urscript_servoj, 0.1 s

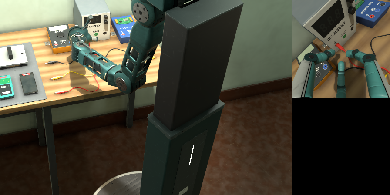R joints -8 6 83 -80 -35 -125, 576 -92 65, 48 -59 -65, -80 1 -61, 31, tips 0 -27 154, 19 11 152, -19 11 153. Torso joints 691. Base. Camera -767 811 1311, 51 -50 -70, -64 -76 8
servoj([-0.1335, 0.1031, 1.4544, -1.4046, -0.6173, -2.1845])
rq_move(202)
set_thumb([0.000, -0.027, 0.154])
set_index([0.019, 0.011, 0.152])
set_middle([-0.019, 0.011, 0.153])
set_torso([0.691])
set_base([0.000, 0.000, 0.0000])

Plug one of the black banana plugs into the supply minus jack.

servoj([-0.1101, 0.1001, 1.5683, -1.1677, -0.7240, -2.1305])
rq_move(206)
set_thumb([0.000, -0.023, 0.152])
set_index([0.020, 0.011, 0.152])
set_base([0.000, 0.000, -0.0004])
